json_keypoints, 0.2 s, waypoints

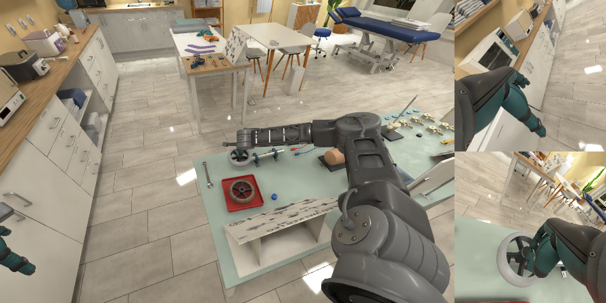R 452 -629 96, 0 1 -100, 42 -91 -1, 2, tips 17 34 106, 18 58 108, 6 45 63, -10 42 57. L 599 60 390, 0 0 -100, -100 0 0, 96, tips 15 12 123, 21 -106 124, 4 -106 125, -13 -107 122. Head -60 47. Camera 200 -69 766, 35 -59 -73, -86 -51 0
{"right": {"points": [452.3, -629.8, 215.6, 447.5, -618.9, 95.7, 456.7, -638.9, 95.6], "thumb": [17.3, 34.2, 105.8], "index": [18.3, 57.8, 108.0], "middle": [6.3, 44.6, 63.1], "ring": [-9.8, 42.1, 56.7]}, "left": {"points": [599.6, 60.1, 510.3, 541.4, 60.2, 390.4, 657.4, 60.3, 390.3], "thumb": [15.1, 12.0, 123.1], "index": [21.1, -105.7, 124.2], "middle": [4.0, -106.2, 125.3], "ring": [-12.5, -106.9, 121.5]}, "head": [-1.039, 0.819]}

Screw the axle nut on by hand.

{"right": {"points": [452.2, -628.7, 215.6, 452.2, -618.1, 95.7, 450.7, -638.1, 95.6], "thumb": [17.8, 40.7, 102.7], "index": [19.6, 49.8, 103.6], "middle": [6.3, 44.7, 62.7], "ring": [-9.8, 43.1, 55.7]}, "left": {"points": [599.8, 60.0, 510.5, 541.7, 59.8, 390.6, 657.7, 60.1, 390.5]}, "head": [-1.036, 0.820]}
